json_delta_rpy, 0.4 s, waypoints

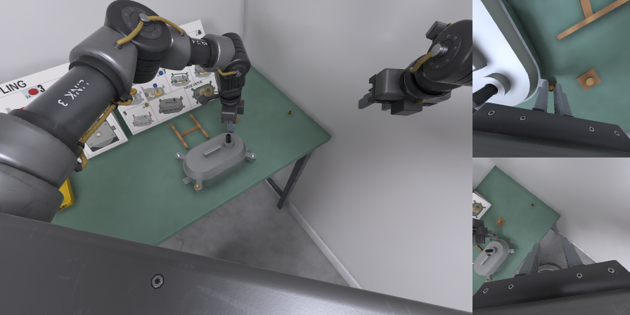R 529 -221 338, 50 5 -86, 10 -100 0, 41. L 626 131 80, 0 0 -100, 100 8 0, 12. Base. Head 11 57. Camera 117 13 678, 53 10 -84, 19 -98 0

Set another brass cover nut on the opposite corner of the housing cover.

{"right": {"position": {"x": 1.1, "y": 0.2, "z": -0.4}}, "left": {"position": {"x": 1.0, "y": 0.1, "z": -2.3}, "rotation": {"roll": 0.0, "pitch": 0.0, "yaw": -53.4}, "grip": 0.00}}
